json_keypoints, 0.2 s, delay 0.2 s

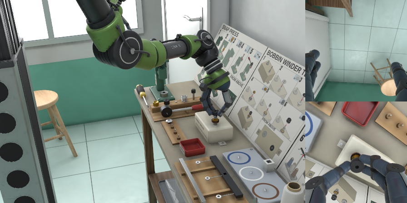R 530 -1 107, -2 2 -100, -63 78 3, 15, tips 0 -17 145, 12 14 146, -12 15 147. L 284 730 223, 0 0 -100, -100 0 0, 126, tips 0 75 145, 12 -74 147, -12 -74 147. Base. Camera 123 -1092 689, 16 89 -42, 98 -20 -6
{"right": {"points": [532.4, -3.7, 227.1, 540.5, -14.5, 106.6, 518.7, 12.4, 107.7], "thumb": [0.0, -17.0, 145.0], "index": [11.5, 14.3, 145.8], "middle": [-11.5, 15.1, 146.7]}, "left": {"points": [284.4, 730.2, 343.1, 211.1, 729.9, 223.2, 357.2, 729.9, 222.9], "thumb": [0.0, 75.2, 145.4], "index": [11.5, -74.1, 146.5], "middle": [-11.5, -74.1, 146.5]}, "base": [0.0, 0.0, 0.000]}

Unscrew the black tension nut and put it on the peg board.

{"right": {"points": [532.5, -0.1, 227.5, 539.9, 1.2, 107.3, 520.0, -1.7, 107.7], "thumb": [0.0, -3.3, 139.5], "index": [11.5, 6.5, 142.9], "middle": [-11.5, 4.7, 142.5]}, "left": {"points": [284.7, 730.5, 342.8, 211.3, 730.2, 223.0, 357.4, 730.2, 222.6]}, "base": [-0.3, 0.0, 0.000]}
